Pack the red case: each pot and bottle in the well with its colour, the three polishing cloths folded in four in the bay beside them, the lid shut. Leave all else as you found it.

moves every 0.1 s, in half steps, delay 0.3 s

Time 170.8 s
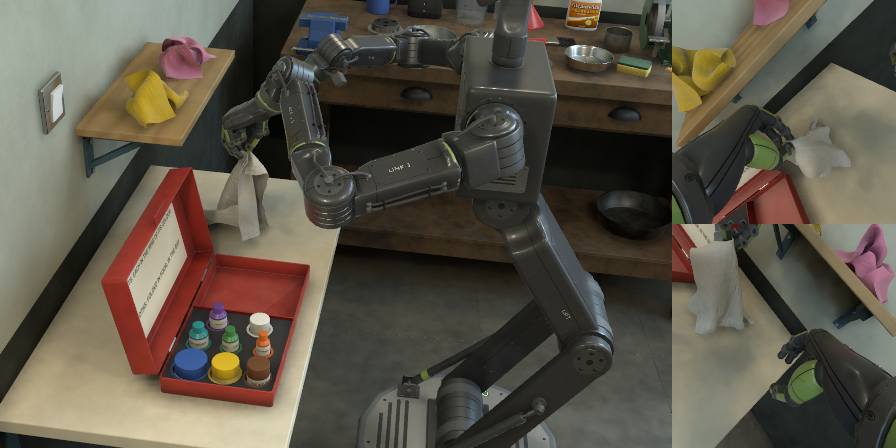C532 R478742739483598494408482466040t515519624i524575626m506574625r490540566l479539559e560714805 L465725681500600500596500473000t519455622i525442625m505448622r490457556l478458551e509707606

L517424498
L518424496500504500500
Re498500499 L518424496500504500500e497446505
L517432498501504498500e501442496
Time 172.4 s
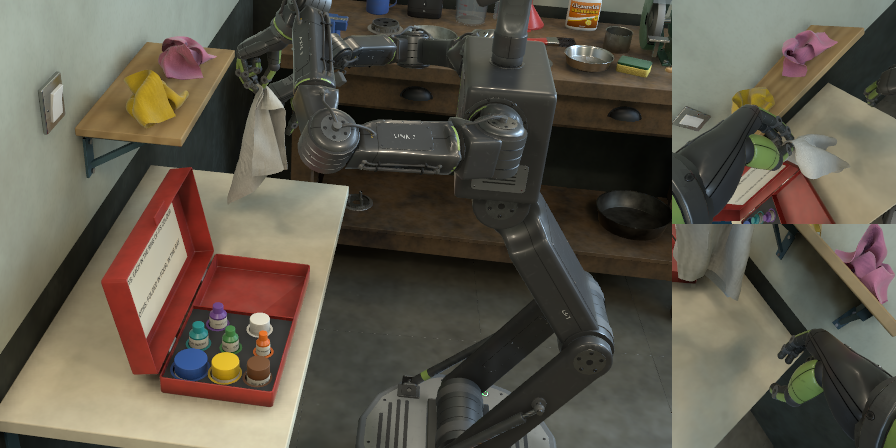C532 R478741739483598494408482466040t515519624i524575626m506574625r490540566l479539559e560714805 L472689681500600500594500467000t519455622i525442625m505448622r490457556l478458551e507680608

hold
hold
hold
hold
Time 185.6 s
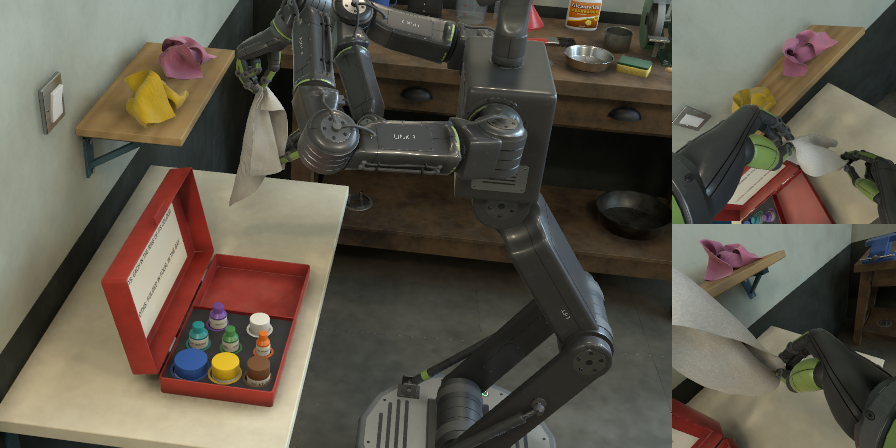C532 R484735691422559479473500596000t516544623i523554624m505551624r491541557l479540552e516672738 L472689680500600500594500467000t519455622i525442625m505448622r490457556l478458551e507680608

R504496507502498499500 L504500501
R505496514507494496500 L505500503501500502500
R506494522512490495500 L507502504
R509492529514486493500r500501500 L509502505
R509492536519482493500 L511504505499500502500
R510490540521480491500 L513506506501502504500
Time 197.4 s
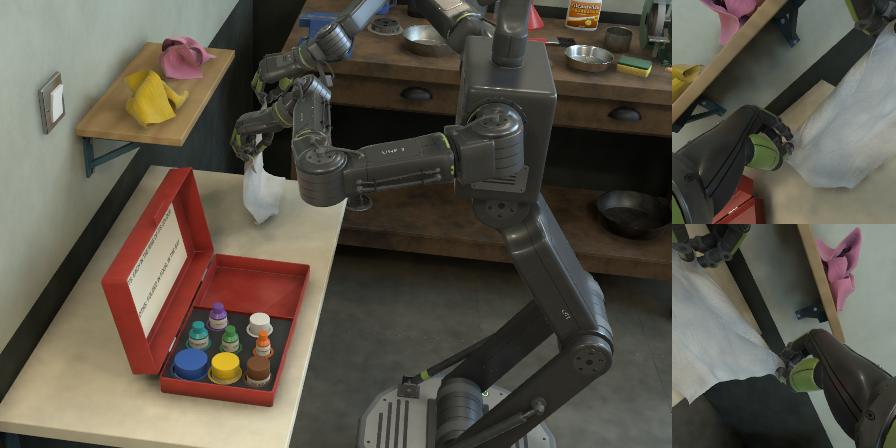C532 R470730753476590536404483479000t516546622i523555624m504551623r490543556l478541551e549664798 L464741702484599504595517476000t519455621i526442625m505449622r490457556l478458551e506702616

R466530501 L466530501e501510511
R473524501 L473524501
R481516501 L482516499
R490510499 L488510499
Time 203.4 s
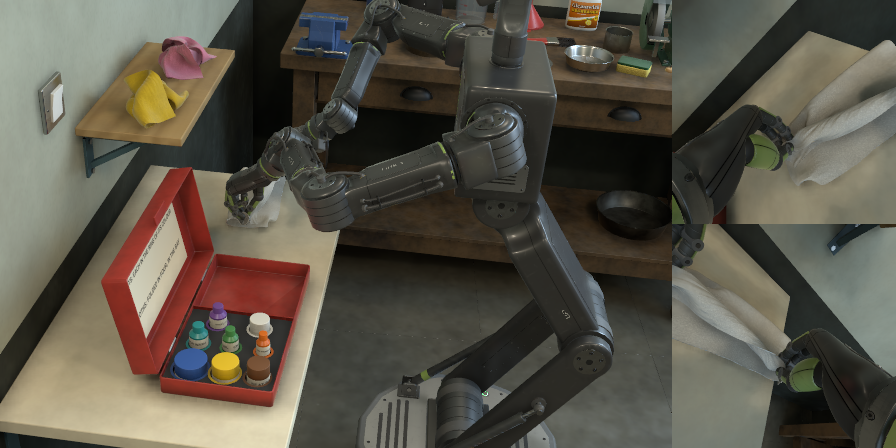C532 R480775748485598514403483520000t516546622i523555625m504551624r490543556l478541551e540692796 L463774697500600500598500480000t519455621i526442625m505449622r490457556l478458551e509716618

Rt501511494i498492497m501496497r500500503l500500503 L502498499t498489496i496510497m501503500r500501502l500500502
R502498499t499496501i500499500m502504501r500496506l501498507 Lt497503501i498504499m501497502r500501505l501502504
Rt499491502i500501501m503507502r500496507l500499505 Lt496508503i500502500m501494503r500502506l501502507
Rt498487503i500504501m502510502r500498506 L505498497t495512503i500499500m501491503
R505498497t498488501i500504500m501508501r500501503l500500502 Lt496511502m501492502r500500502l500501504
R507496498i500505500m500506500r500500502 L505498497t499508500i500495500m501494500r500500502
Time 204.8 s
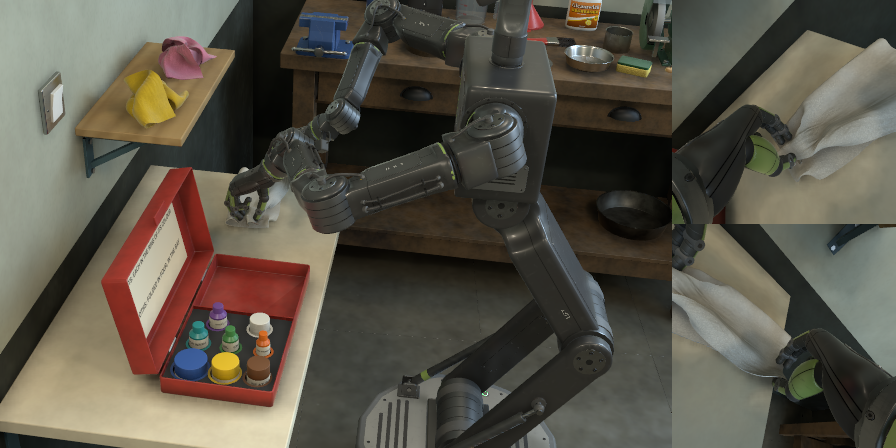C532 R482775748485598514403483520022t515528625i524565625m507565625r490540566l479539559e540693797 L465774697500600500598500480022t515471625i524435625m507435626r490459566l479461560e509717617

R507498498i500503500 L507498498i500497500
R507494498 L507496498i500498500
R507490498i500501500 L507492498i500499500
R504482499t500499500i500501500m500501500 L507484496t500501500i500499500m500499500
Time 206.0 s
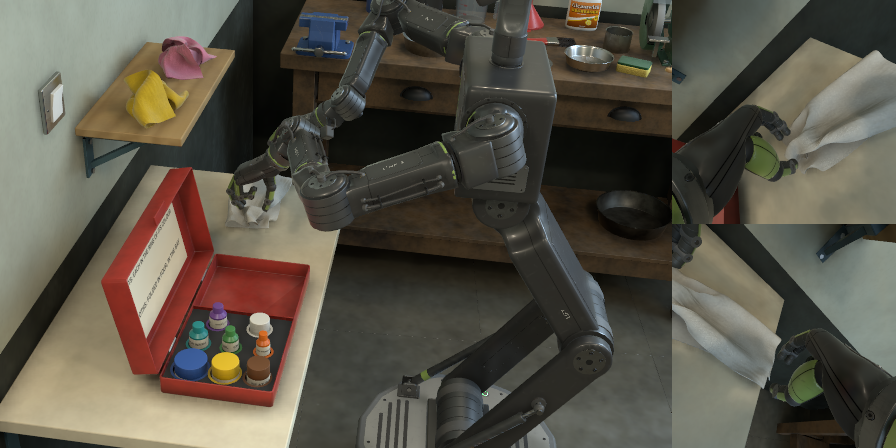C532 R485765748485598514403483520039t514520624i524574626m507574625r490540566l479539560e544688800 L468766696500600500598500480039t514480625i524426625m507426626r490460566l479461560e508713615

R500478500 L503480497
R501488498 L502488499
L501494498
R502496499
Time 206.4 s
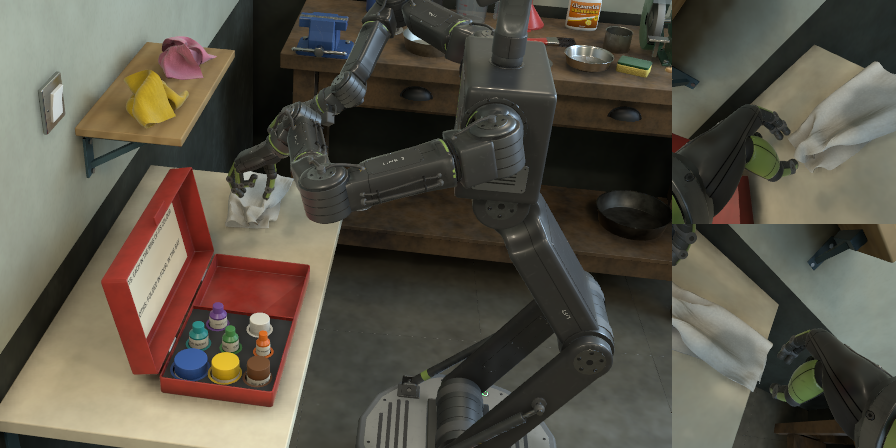C532 R485758749485598514403483519040t514520624i524574626m507574626r490540566l479539560e546684801 L468758695500600500598500480040t514480625i524426625m507426626r490460566l479461560e507709614

hold
hold
L502500499500502500500
L500504500500504500500t501501500i500499500m500499500
L498510501500510500500
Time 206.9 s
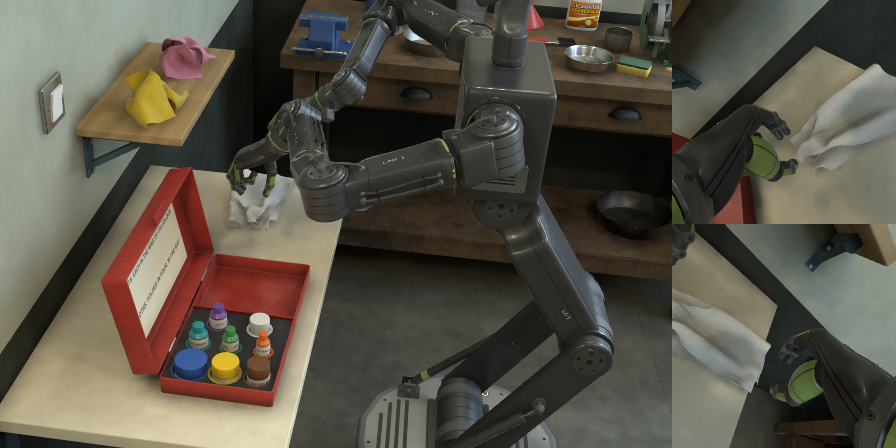C532 R484756749485598514403483519040t514520624i524574626m507574626r490540566l479539560e547683801 L468757695500600500598500480040t514480625i524426625m507426626r490460566l479461560e507708613

L497514503502514501500t500501500i500499500
L497516505502518501500
L495518505500520500500t500501500i500499500m500499500
L495520505499520502500
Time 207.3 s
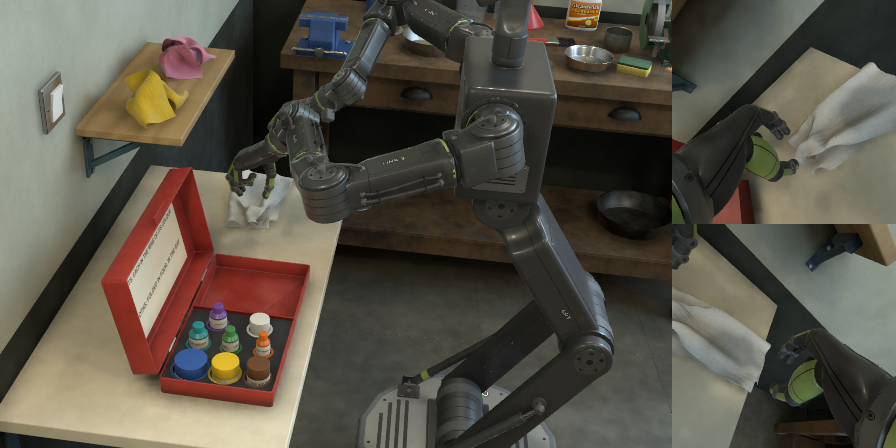C532 R484756749485598514403483519040t514520624i524574626m507574626r490540566l479539560e547683801 L468759696500600500597500475041t515481625i524425625m507425626r490460566l479461560e507709613

L494522507500522500500t500501500
L494522507500522500500
L495520505500522500500
L495518505502518501500
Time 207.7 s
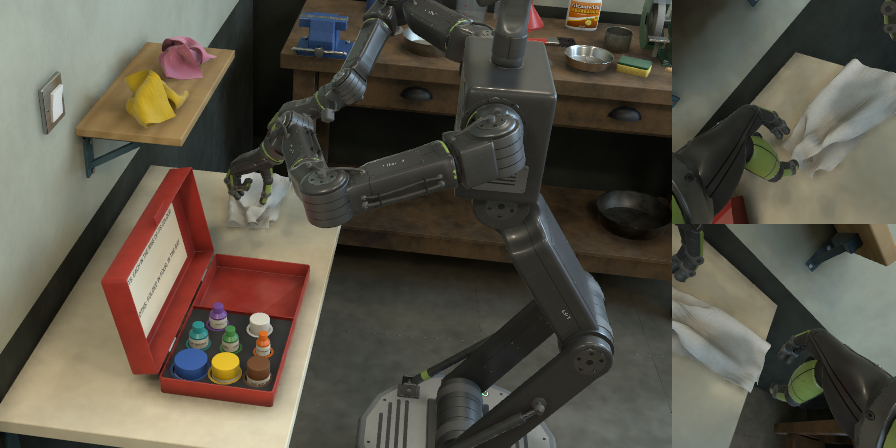C532 R484756749485598514403483519040t514520624i524574626m507574626r490540566l479539560e547683801 L466763697500600500592500461043t515482625i524424625m507424626r490460566l479461560e508711612

L495514503502516501500
L499510502500512500500
L500506500500506500500
L500502500
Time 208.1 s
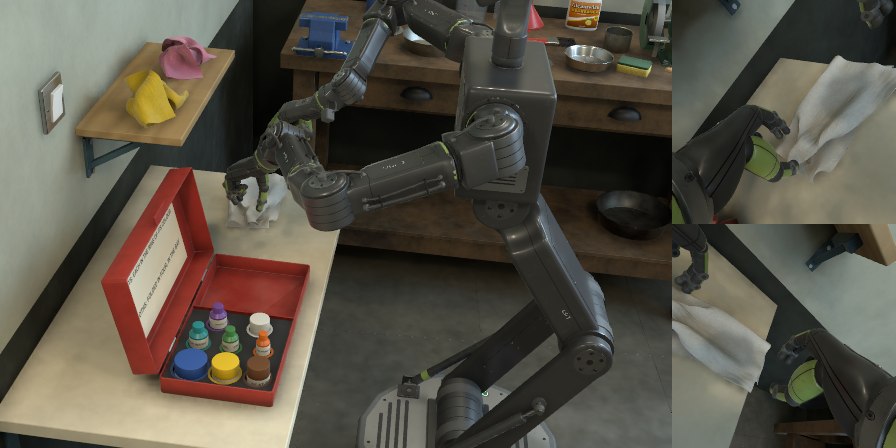C532 R484756749485598514403483519040t514520624i524574626m507574626r490540566l479539560e547683801 L465767699500600500586500449043t515482625i524424625m507424626r490460566l479461560e509712612

hold
hold
L502498499
hold
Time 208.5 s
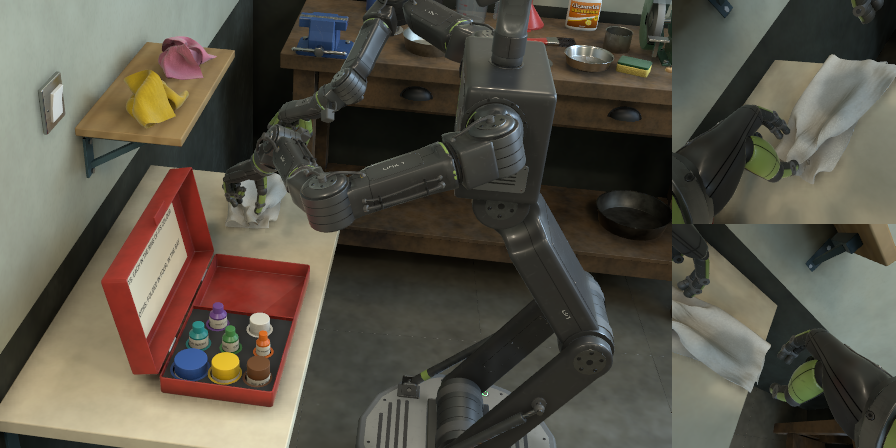C532 R484756749485598514403483519040t514520624i524574626m507574626r490540566l479539560e547683801 L464769699500600500583500444043t515482625i524424625m507424626r490460566l479461560e509713612

L502500499
L502500499
L505504497
L507506496
L505510495500502500500
L505510497e500500500
L505510497e499500502
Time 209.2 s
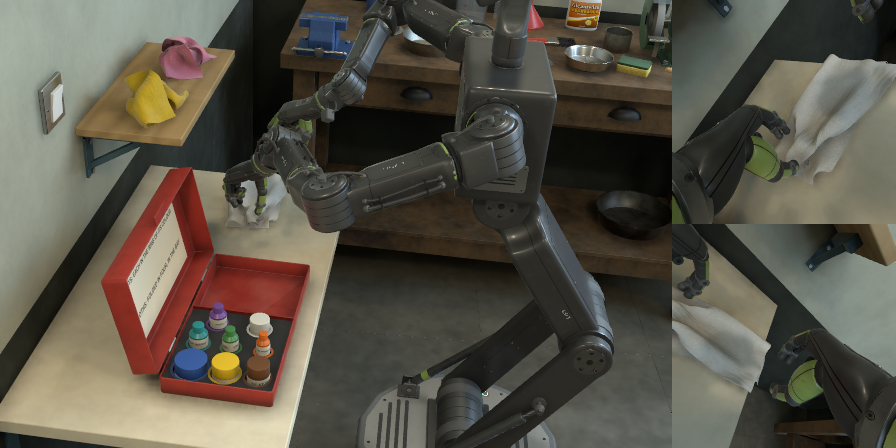C532 R484756749485598514403483519040t514520624i524574626m507574626r490540566l479539560e547683801 L465770700500600500583500444043t515482625i524424625m507424626r490460566l479461560e509713612

L503510497
L503510497
L502510499
L502508499
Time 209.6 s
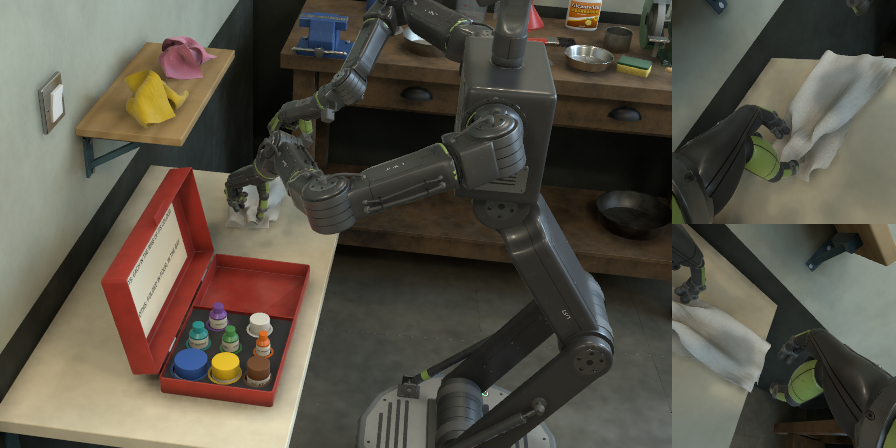C532 R484756749485598514403483519040t514520624i524574626m507574626r490540566l479539560e547683801 L465773699500600500582500443043t515482625i524424625m507424626r490460566l479461560e509714612

L502506499
L501504498
L501502498
hold
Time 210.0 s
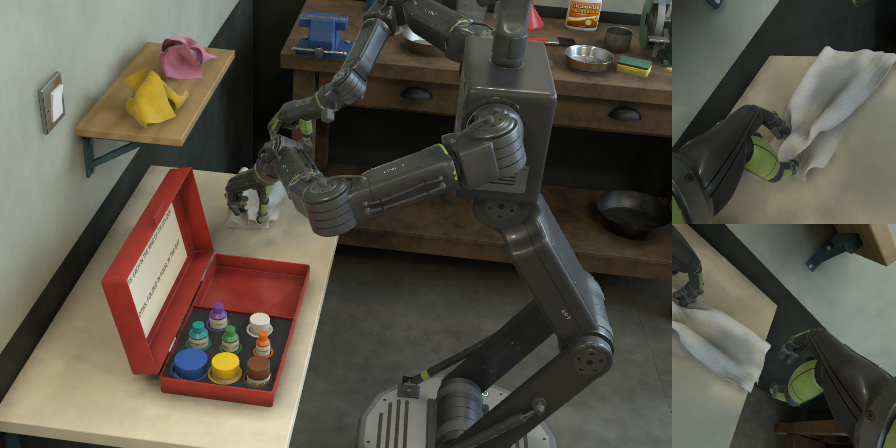C532 R484756749485598514403483519040t514520624i524574626m507574626r490540566l479539560e547683801 L466775699500600500582500443043t515482625i524424625m507424626r490460566l479461560e510715612

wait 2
L502500499t500503500i500498500m500498500
hold
Lt500504500i500498500
L503500497m499498500
Lt500505499i500497500m499496500
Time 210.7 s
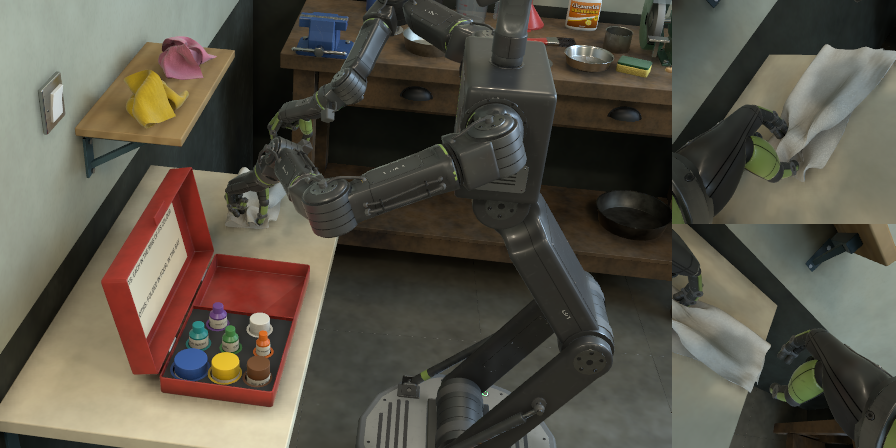C532 R484756749485598514403483519040t514520624i524574626m507574626r490540566l479539560e547683801 L465776699500600500582500443044t515483625i524424625m507424626r490460566l479461560e510716612

L503500497m499496500
L503500497t501505499i500496500m500494500
L505500495t501503500i500496500m500494500
Lt500503501i500494500m500493500
L505498495t500503501m500494500
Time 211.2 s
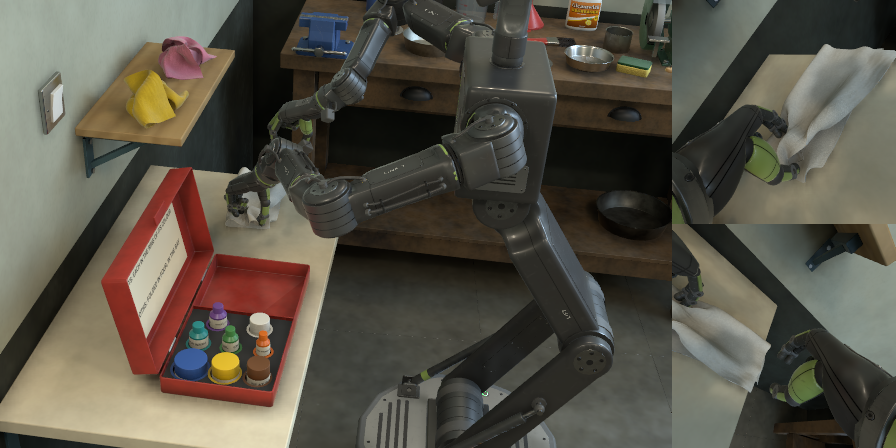C532 R485756749485598514403483519040t514520624i524574626m507574626r490540566l479539560e547683801 L466776699500600500582500443052t515488624i524420625m506421625r490460566l479461560e510716612

L505498495t500505501i500494500m500493500
L505500495t500505500
L507500498t500506500m500495500
L507500496i500499500
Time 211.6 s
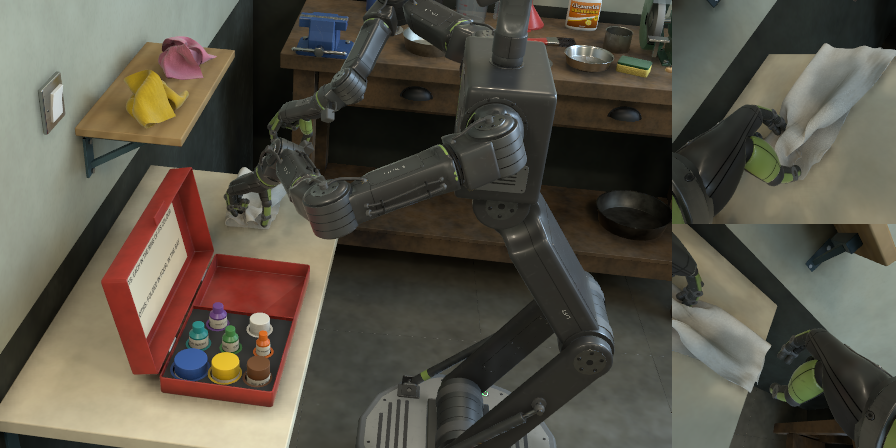C532 R485756749485598514403483519040t514520624i524574626m507574626r490540566l479539560e547683801 L466776698500600500582500443061t515491624i524415625m506414625r490460566l479461560e510716611

Lt500507499i500498500m500495500
L505500495
L505500495t500508499i500497500m501495500
L505498495t500508499
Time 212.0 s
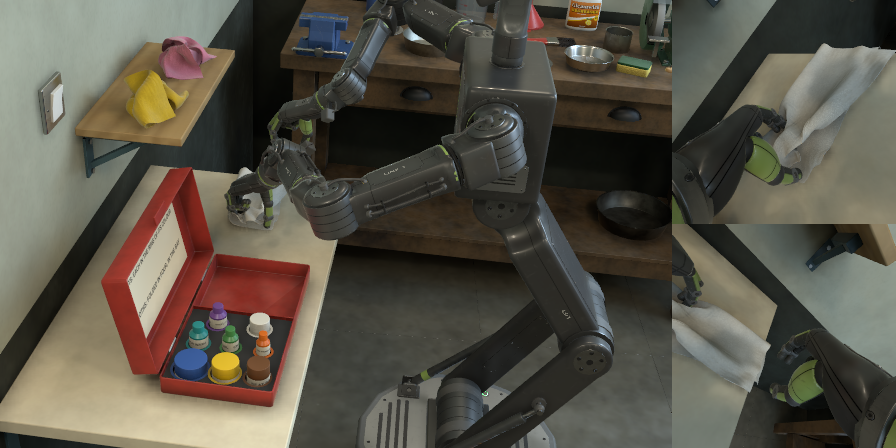C532 R484756749485598514403483519040t514520624i524574626m507574626r490540566l479539560e547683801 L467776698500600500582500443070t515495625i524411625m506409625r490460566l479461560e510716611

L505498495t500509499i500496500m500495500
L505498495
L505498495t500500501i500496500m500496501
L505498495t500498501i500498500
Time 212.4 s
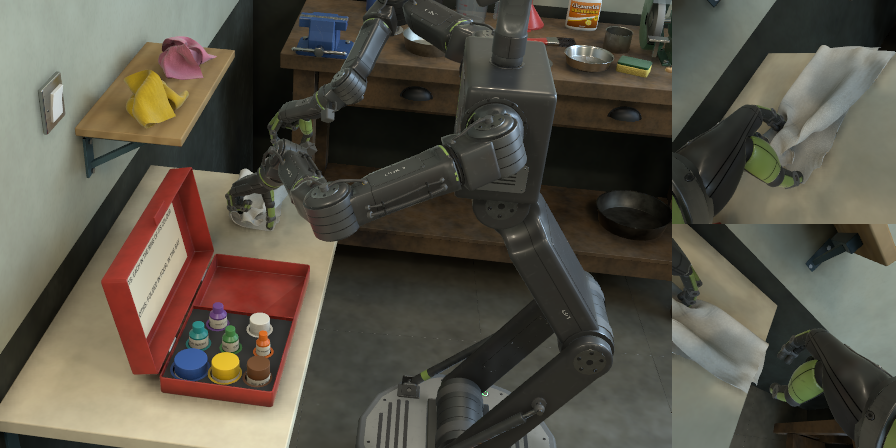C532 R484756749485598514403483519040t514520624i524574626m507574626r490540566l479539560e547683801 L468776697500600500582500443080t515501624i524408625m507405625r490460566l479461560e511716610

L505500495t500499501i500497500m500497500
L505500497
L505500497
L505498495m499500500
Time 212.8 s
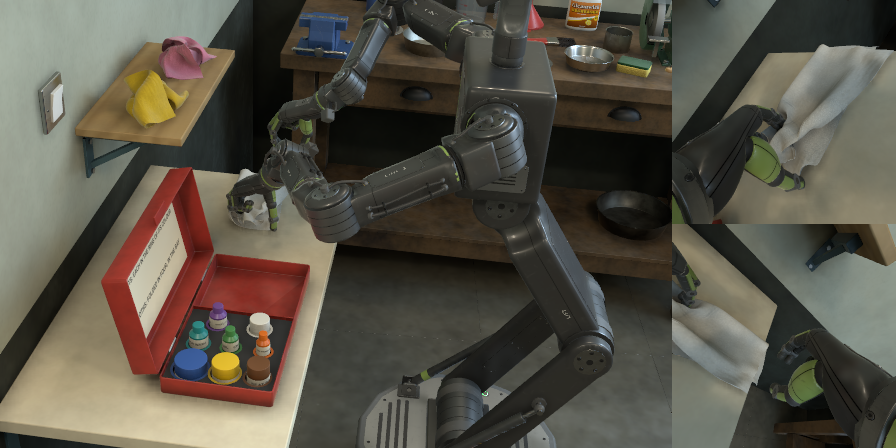C532 R485756749485598514403483519040t514520624i524574626m507574626r490540566l479539560e547683801 L469776697500600500582500443088t515505624i524404625m507400625r490460566l479461560e511716609

L505498495m499501500
L505498497m499502500
Lm500503501
hold
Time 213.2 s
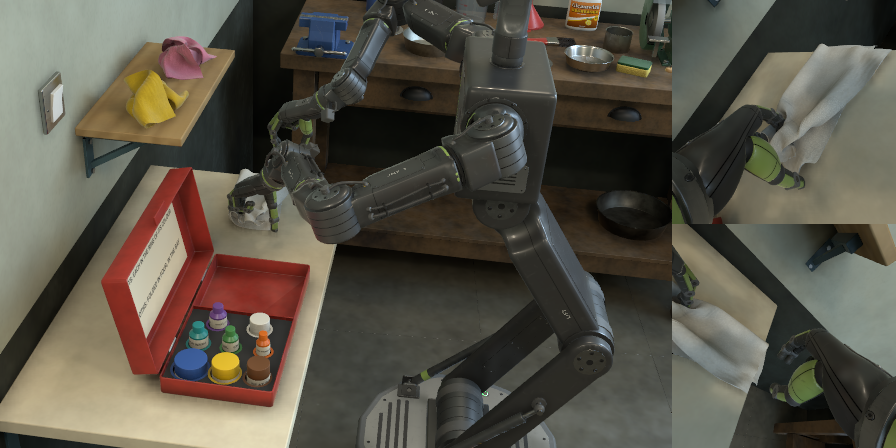C532 R484756749485598514403483519040t514520624i524574626m507574626r490540566l479539560e547683801 L469776696500600500582500443090t515505624i524402625m507398625r490460566l479461560e511717608

Lm500503501
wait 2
L502498499
L502494499m501502500
L502488499501500502500
L502482499t500497500i500503500m500503499
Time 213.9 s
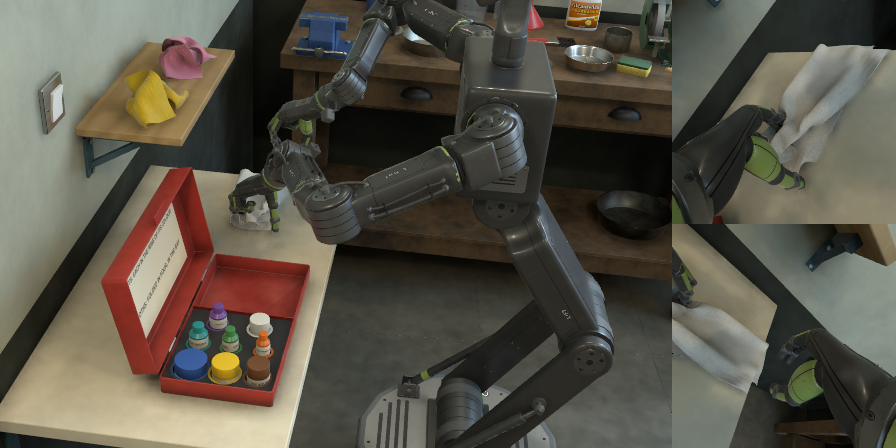C532 R485756749485598514403483519040t514520624i524574626m507574626r490540566l479539560e547683801 L470776696500600500582500443089t515505624i524402625m506401626r490460566l479461560e511717608

L501478498t500492502i500504501m500502500r500500499l500500499
L501478498t500496500i500504500m500504500r500499500l501500500
L500484500501500502500t500495500i500502500r500500499
L499490502t501486501i500506501m500508500r500500497l500499498
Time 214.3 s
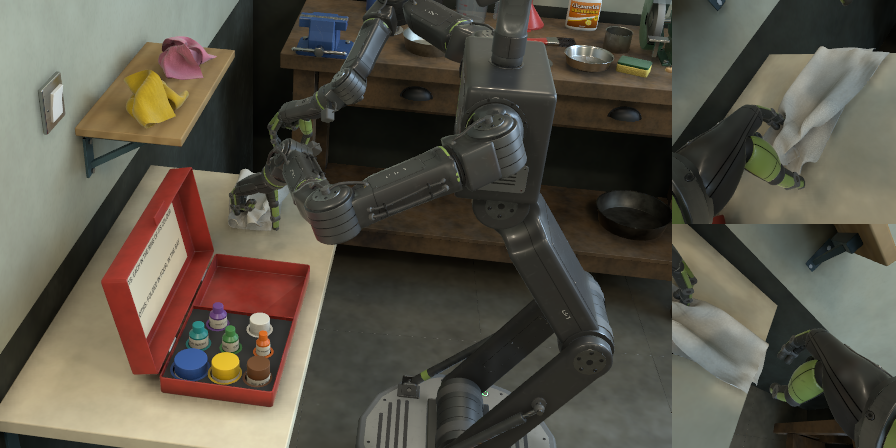C532 R484756749485598514403483519040t514520624i524574626m507574626r490540566l479539560e547683801 L470775696499600501582501443088t515505624i524402625m507403626r490460566l479461560e511716608

L497494503t500499500i500503500m500503500r500500501l500499500
L497496503t500501500i500501500r500500501
L497498503t500492499i500504500m500505499r500500499l500500499
L499498504t500497499i500502499m500505500r500500501l500501501
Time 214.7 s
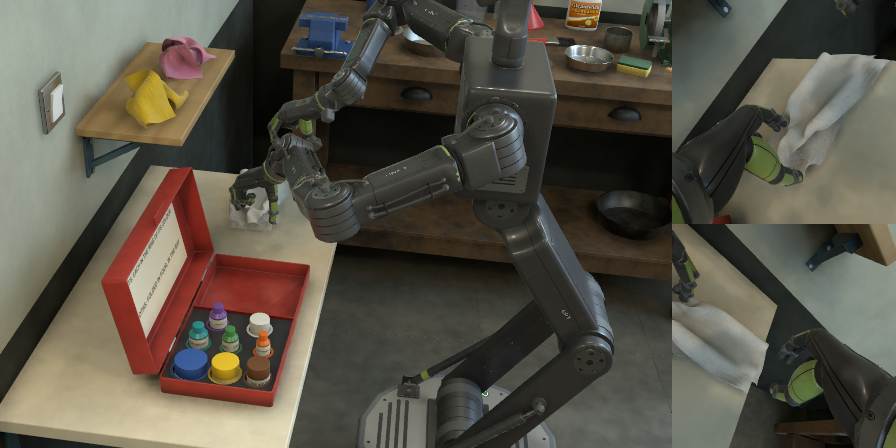C532 R484756749485598514403483519040t514520624i524574626m507574626r490540566l479539560e547683801 L470771697498600501582502443072t515495625i524408626m507409626r490460565l479461559e511715607

L499496504t500502499r500500501
L499496504t500500499i500502499m500504500
L497496503i500505500
L497498503i500506500m500505500
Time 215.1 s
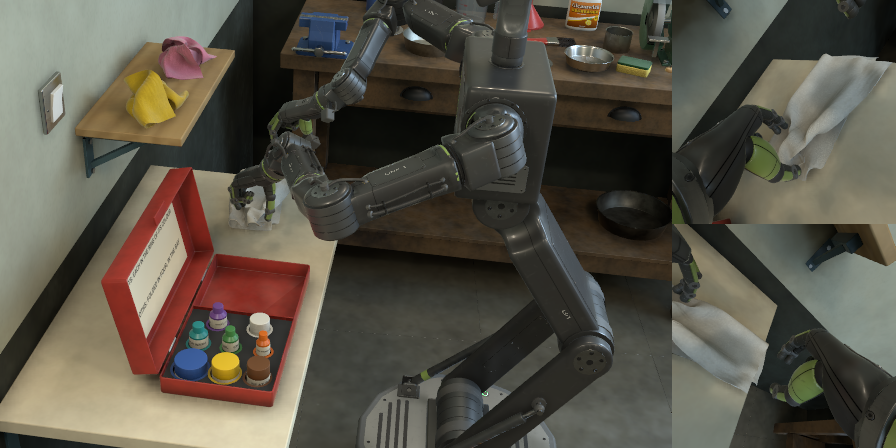C532 R484756749485598514403483519040t514520624i524574626m507574626r490540566l479539560e547683801 L469771698498600501582502443063t515490625i524412626m506413625r490460565l479460558e510715609

L497498503t500496500i500506500
L497498503t500494500i500503500l500500499
L499498504t501484499i500507500m500507499r500500497l501499498e496492507
L499500502t500497500i500502500m500502500r499500500l501500500
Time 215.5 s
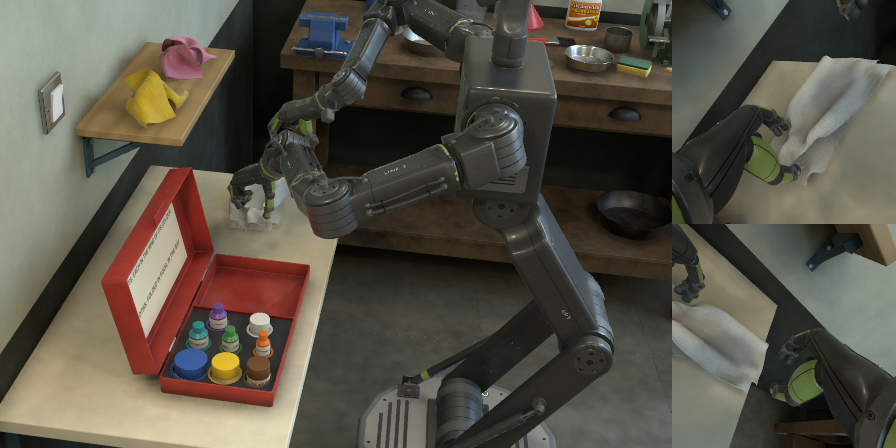C532 R484756749485598514403483519040t514520624i524574626m507574626r490540566l479539560e547683801 L468771699498600501582502443057t515489624i524417625m506419625r490460566l479461560e510715610

L500504500t500504500i500499500m500498500r500500501l500500501
L500506500i500498500
L500508500i500499500
L501510498
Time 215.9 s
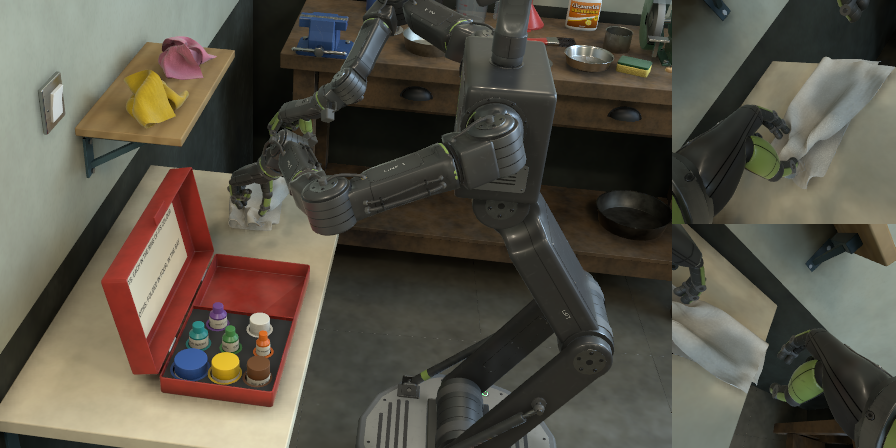C532 R484756749485598514403483519040t514520624i524574626m507574626r490540566l479539560e547683801 L467771700498600501582502443040t516478624i524423625m506424625r490460565l479461559e509714611

L503512497
L503512497
L502512499
L502508499
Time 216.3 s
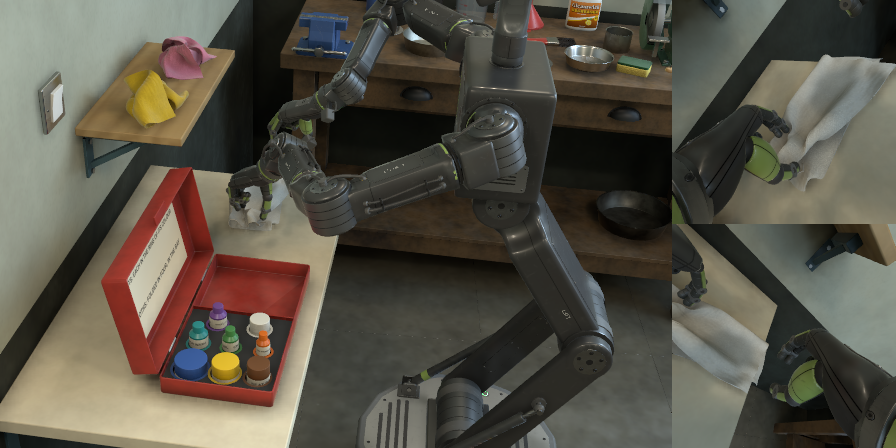C532 R484756749485598514403483519040t514520624i524574626m507574626r490540566l479539560e547683801 L467773700498600501582502443050t515485624i524421625m506420625r490460566l478461560e510715612

L501506498
hold
hold
hold
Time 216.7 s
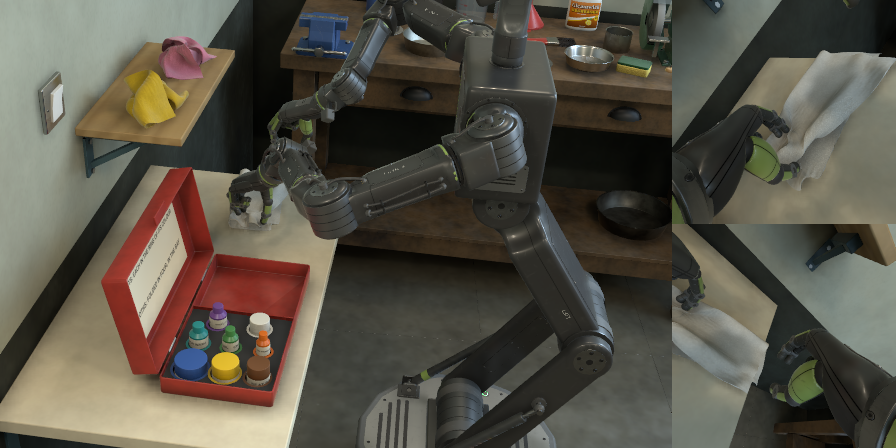C532 R484756749485598514403483519040t514520624i524574626m507574626r490540566l479539560e547683801 L467776700498600501582502443050t515485624i524421625m506420625r490460566l478461560e510716612

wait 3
L503504497500500500500t500500501
L503504497499500498500
Lt500502500i500498500m500498500
Lt500503500
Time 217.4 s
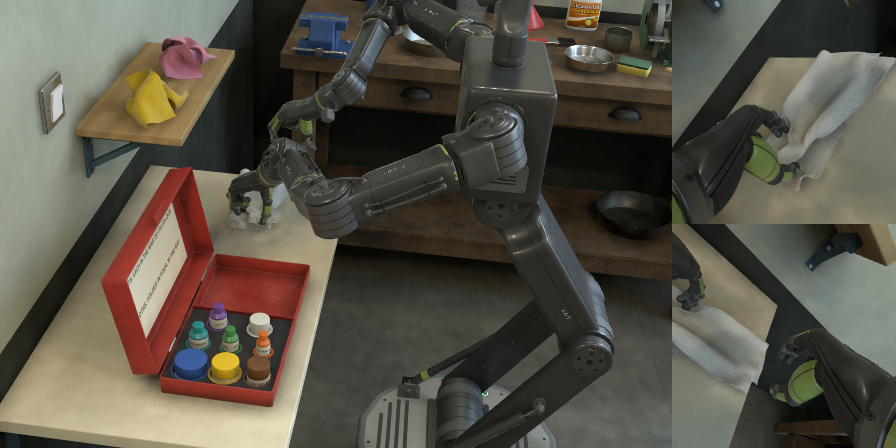C532 R485756749485598514403483519040t514520624i524574626m507574626r490540566l479539560e547683801 L467776700498600501582502443051t515486624i524421625m506420625r490460566l478461560e510717612

L503504497498500499500t500505500i500497500m500497500
Lt500505500
L503502495t500508500i500496500m500496500
L505502495500500500500
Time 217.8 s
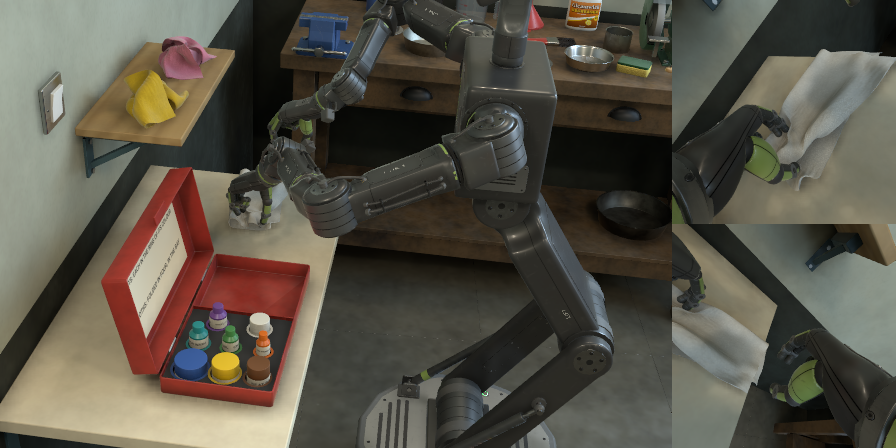C532 R484756749485598514403483519040t514520624i524574626m507574626r490540566l479539560e547683801 L467776700500600500582501443052t515486624i524419625m506419625r490460566l478461560e510716613

L506502493t500509500i500495500m500495500
L508502494i500497500
L508502494t500509499i500496500m500495500
Li500497500m500495500
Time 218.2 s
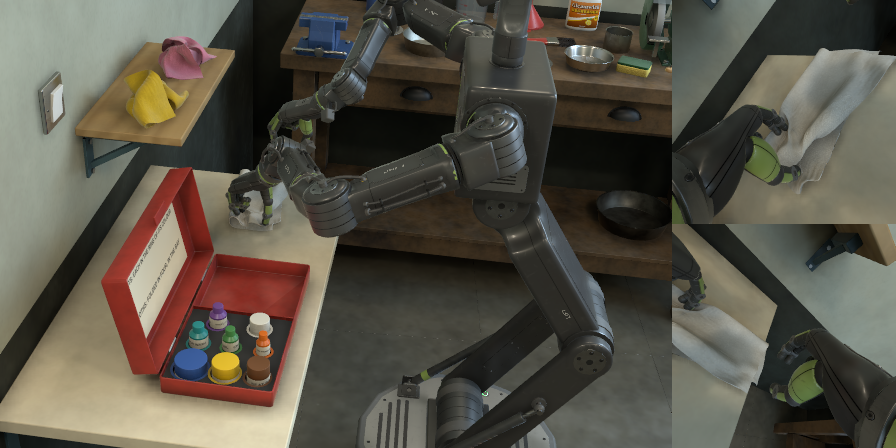C532 R484756749485598514403483519040t514520624i524574626m507574626r490540566l479539560e547683801 L467776700500600500582500443061t515491624i524416625m506415625r490460566l478461560e510716613

L506502493t501507499i500496500m499494500
Lt501505500
L506502493t501506500i500496500m500494501
Li500496500
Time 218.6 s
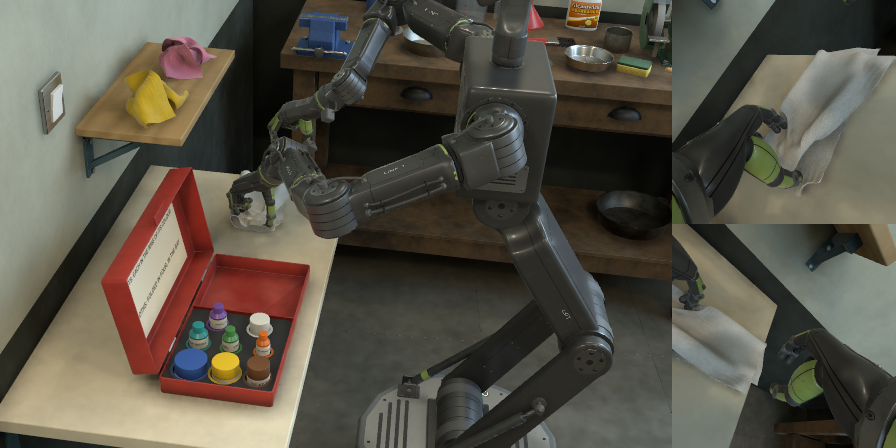C532 R485756749485598514403483519040t514520624i524574626m507574626r490540566l479539560e547683801 L468776699500600500582500443072t514498624i524412625m506410625r490460566l478461560e510716612

L508502494t500505500m500495501
L508502494m500495500
L508502494502500501500t500505500i500498500m500494500
Lt500503500
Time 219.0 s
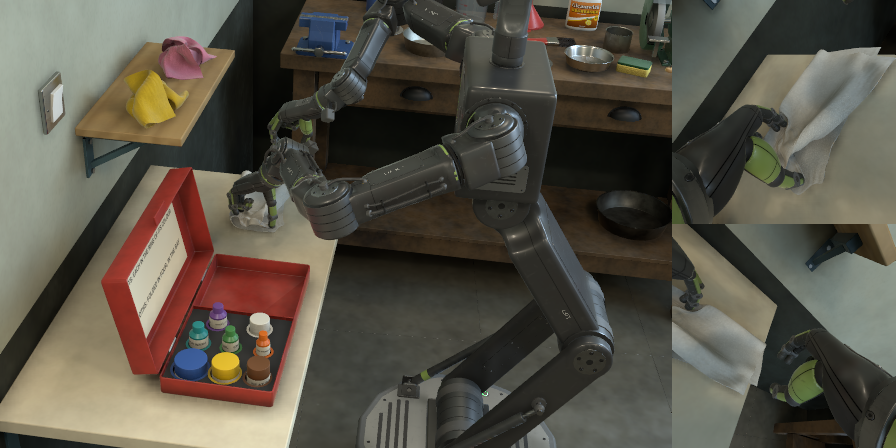C532 R485756749485598514403483519040t514520624i524574626m507574626r490540566l479539560e547683801 L468776699500600500582500443080t515501624i524407625m506406625r490460566l478461560e510716611

L505502495t500504500i500497500m500495500
L507502496m500497499
L508502494t500503499i500497500m500497499
L508502494t501502499
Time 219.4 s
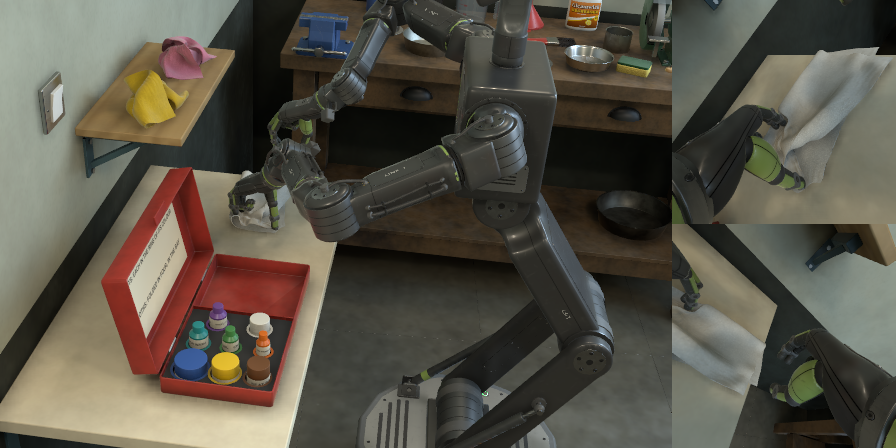C532 R484756749485598514403483519040t514520624i524574626m507574626r490540566l479539560e547683801 L469776698499600501582501443089t515506624i524404625m506400626r490460566l478461560e511717610

L506502493t501498500i500503500m500501500
Lt500492502i500506501m500506501r500500498l501500498
L505500495t500490503i500506501m500507501r500500497
Lt500493501i500503500m500504500r500500497l501500497
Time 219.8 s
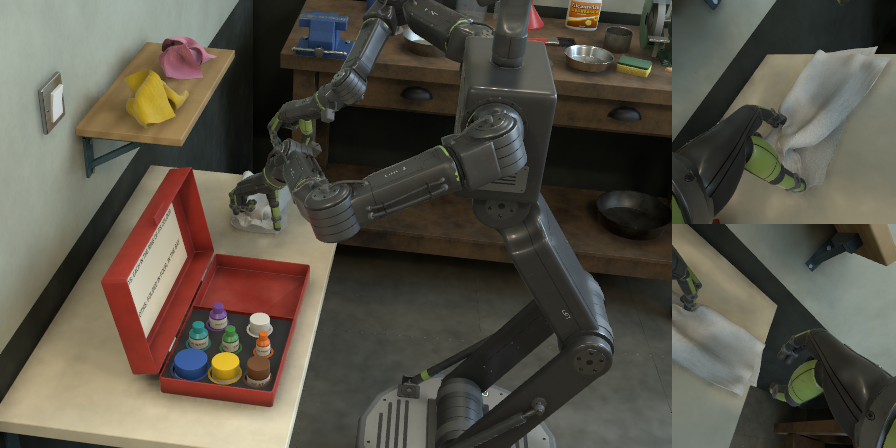C532 R485756749485598514403483519040t514520624i524574626m507574626r490540566l479539560e547683801 L470776698500600501582501443094t515508624i524401625m506398625r490460566l478461560e511717610

L503502497t500496501m500501500r500500497
Lt500499500i500499500m500499500r500500497l500500498
Li500499500r500499498l500499499
Lr500499500
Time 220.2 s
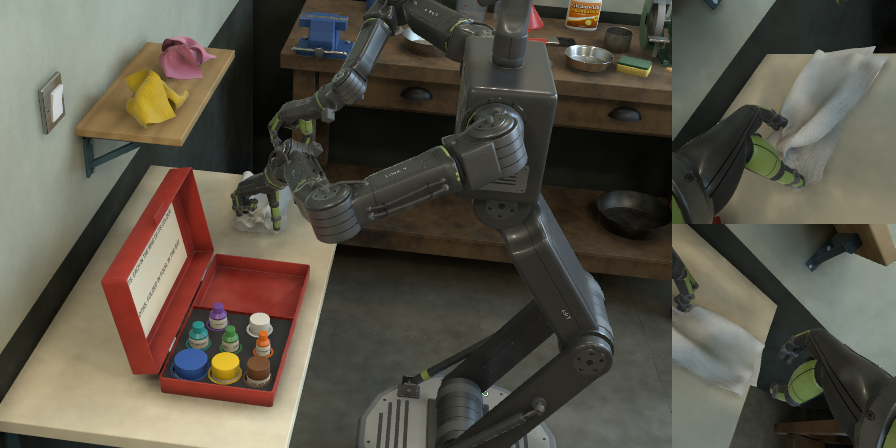C532 R485756749485598514403483519040t514520624i524574626m507574626r490540566l479539560e547683801 L471776697500600500582500443082t515503625i524408626m506404625r490460563l479461557e511717609

Lt501500500
R501498496 Lr500500502l500500501
R501500496500498500500 Li500499500l500500502
R500504494498496499500 Lm500499500
R499508489496492499500 Lr499500501
R498512485496488499500
R497516481496484499500 Lr500500501
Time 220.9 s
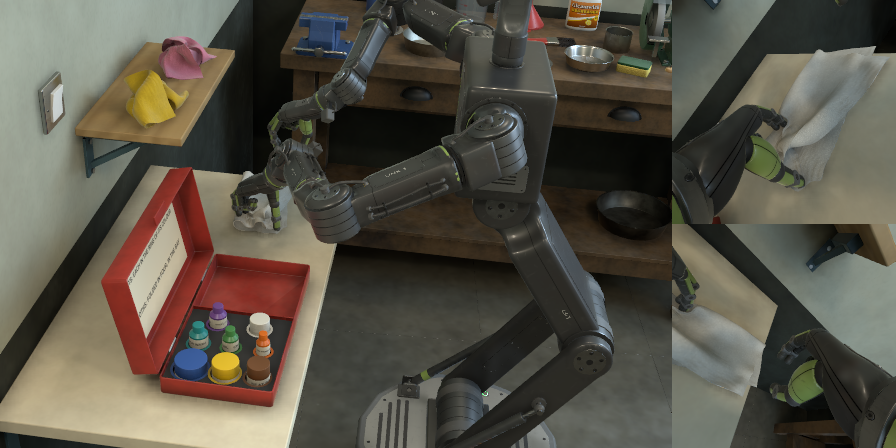C532 R484757749485598514403483519040t514520624i524574626m507574626r490540566l479539560e546683801 L471776698500600500582500443084t515504625i524407626m506403626r491459563l479460557e511717609

R498520479496480499500 Lt500501500l500501501
R496520478494480498500
R496520478494480500500e498502499
R496520478494480498500e498506499
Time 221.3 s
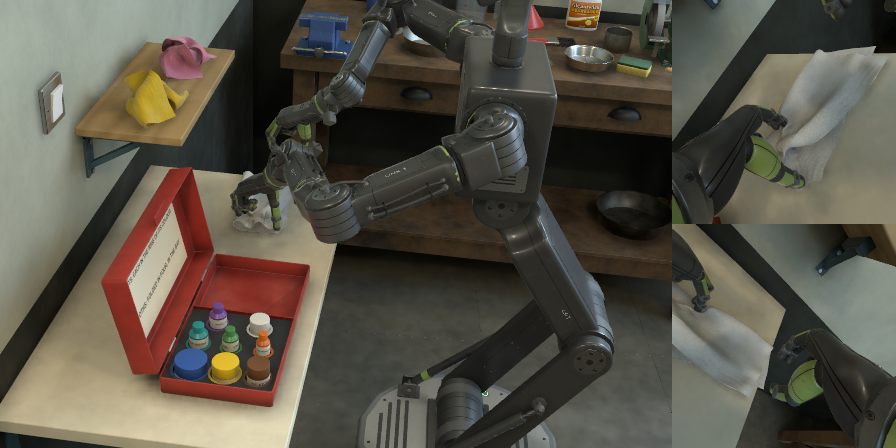C532 R484760746485598510402484511040t514520624i524574626m507574626r490540566l479539560e547685801 L471776698500600500582500443085t515504625i524406626m506402626r490459564l479460558e511717609

R496520478494482498500e498516499
R497520481494484498500e501524502
R498516483496484499500e501522502
R499518487498488499500
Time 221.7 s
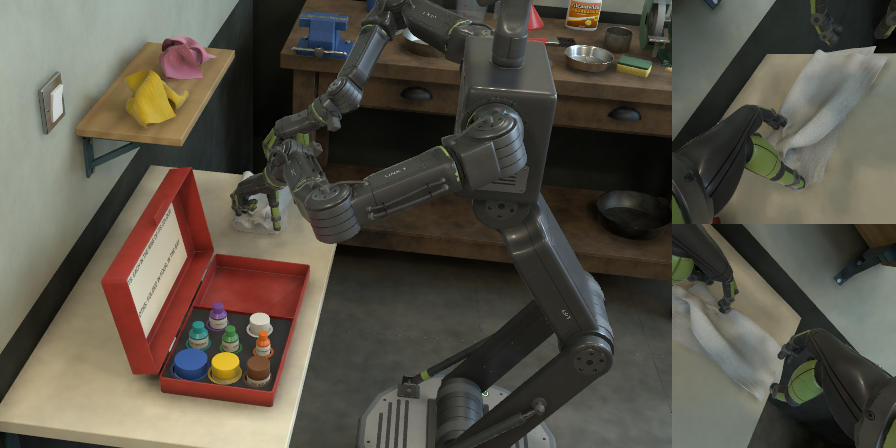C532 R483764742485599504401485499040t514520624i524574626m507574626r490540566l479539560e546686801 L471776698500600500582500443086t515505625i524406626m506402626r490459564l478461559e511717609

R500516492498494501500 L503502497
R500514494
R501514498
R501512498
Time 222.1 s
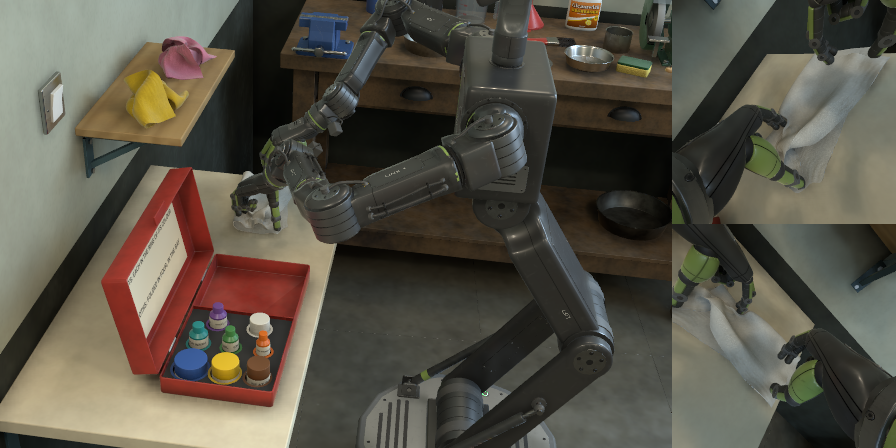C532 R482769738486599499402486487040t514520624i524574626m507574626r490540566l479539560e547690802 L471776698500600500582500443086t515505625i524406626m506402626r490459564l478461559e511717609

R502514499
R503512497
R501510498
R501506498
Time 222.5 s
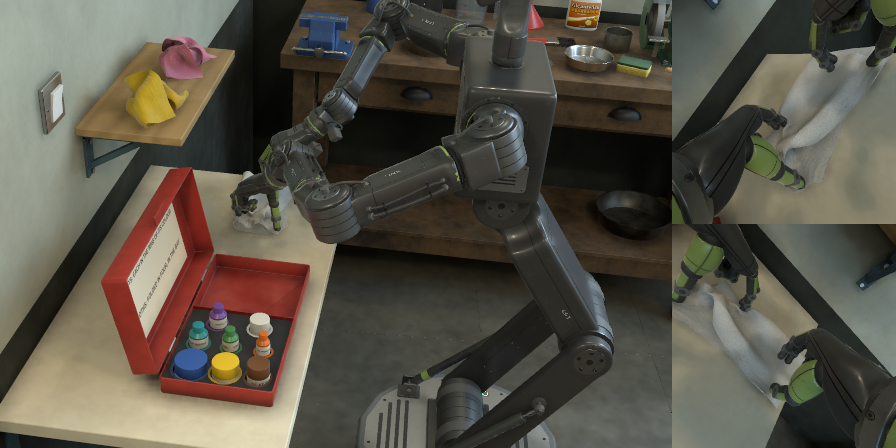C532 R481772737486599498402486486040t514520624i524574626m507574626r490540566l479539560e546693801 L471776698500600500582500443086t515505625i524406626m506402626r490459564l478461559e511717609

hold
R502502499t501500500
hold
hold
